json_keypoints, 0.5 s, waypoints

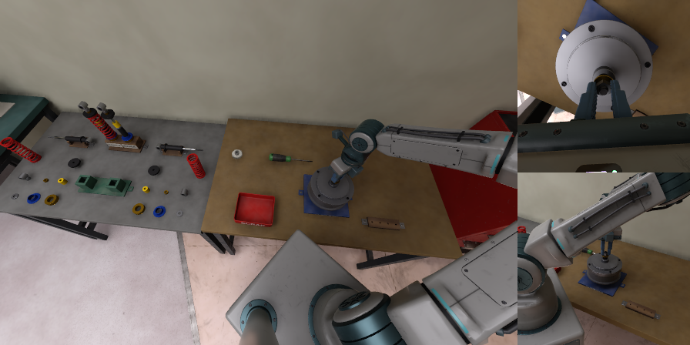R 416 230 158, -1 1 -100, 96 -28 -1, 18. Base. Head 44 60. Camera -28 196 791, 36 34 -87, 69 -72 0
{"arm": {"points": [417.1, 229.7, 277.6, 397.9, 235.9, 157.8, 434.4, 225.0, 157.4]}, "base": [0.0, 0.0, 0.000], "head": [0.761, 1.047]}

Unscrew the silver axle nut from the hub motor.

{"arm": {"points": [417.2, 230.0, 278.5, 390.6, 238.1, 158.7, 441.8, 223.0, 158.2]}}
